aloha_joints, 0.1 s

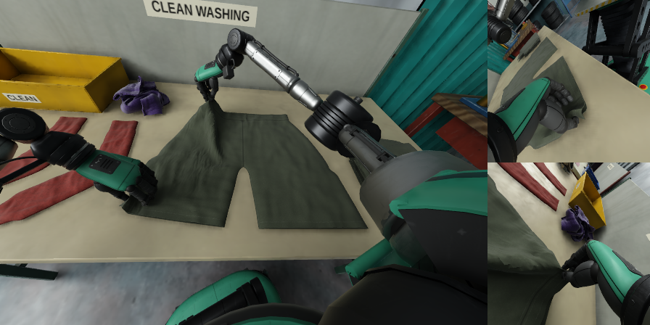R joints 84 30 -55 55 82 -66 -46, 720 -187 901, 19 -6 -98, 52 85 5, 0, tips 14 36 125, 21 50 126, 2 50 126, -12 47 122, -28 49 110. L joints 59 39 -48 101 99 -94 -69, 427 92 836, -2 -4 -100, 53 85 -5, 33, tips 15 -19 124, 21 -68 125, 4 -67 125, -13 -66 121, -27 -68 109. Torso joints 184. Base. Head -26 40. Camera 161 -37 1224, 55 -33 -77, -43 -90 9
[1.028, 0.686, -0.831, 1.767, 1.719, -1.641, -1.210, 0.35, 0.015, -0.019, 0.124, 0.021, -0.068, 0.125, 0.004, -0.067, 0.125, -0.013, -0.066, 0.121, -0.027, -0.068, 0.109, 1.473, 0.525, -0.958, 0.968, 1.428, -1.144, -0.810, 0.00, 0.014, 0.036, 0.125, 0.021, 0.050, 0.126, 0.002, 0.050, 0.126, -0.012, 0.047, 0.122, -0.028, 0.049, 0.110, 0.184, 0.000, 0.000, 0.000, -0.451, 0.700]

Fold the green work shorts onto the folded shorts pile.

[1.024, 0.685, -0.832, 1.774, 1.718, -1.636, -1.204, 0.26, 0.015, -0.024, 0.124, 0.021, -0.064, 0.125, 0.004, -0.062, 0.125, -0.013, -0.061, 0.121, -0.027, -0.063, 0.109, 1.474, 0.525, -0.958, 0.968, 1.428, -1.144, -0.811, 0.00, 0.020, 0.078, 0.103, 0.019, 0.026, 0.114, 0.005, 0.038, 0.119, -0.012, 0.046, 0.122, -0.028, 0.050, 0.110, 0.184, 0.000, 0.000, 0.000, -0.452, 0.700]
